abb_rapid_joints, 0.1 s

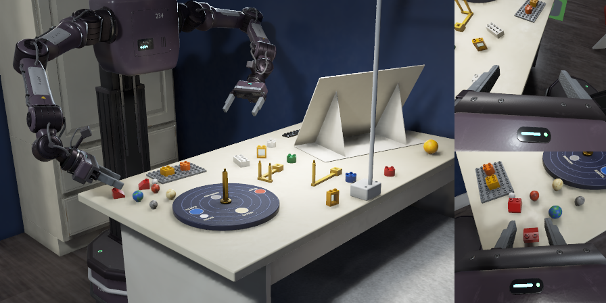R joints 68 65 -98 51 -40 62 -152, 541 -437 47, 33 75 -57, 92 -40 0, 51. L joints 26 83 -51 121 -31 21 -132, 407 166 112, 21 -79 -57, -97 -26 0, 110. Torso joints 680. Base. Camera 1842 -1196 604, -71 64 -31, 68 74 -3
T_ROB_R: MoveAbsJ [68.0,65.0,-97.6,51.2,-39.7,61.9,-152.3], vmax, fine, tool0;
T_ROB_R: g_MoveTo 51.5;
T_ROB_L: MoveAbsJ [26.3,83.3,-51.2,120.6,-31.3,21.0,-131.9], vmax, fine, tool0;
T_ROB_L: g_MoveTo 110.0;
Set_torso [679.5];
Set_base [0.0,0.0,0.0];

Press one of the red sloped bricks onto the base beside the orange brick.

T_ROB_R: MoveAbsJ [65.1,63.4,-96.7,49.2,-37.3,62.2,-151.9], vmax, fine, tool0;
T_ROB_L: MoveAbsJ [26.3,83.4,-51.2,120.7,-31.2,21.0,-131.9], vmax, fine, tool0;
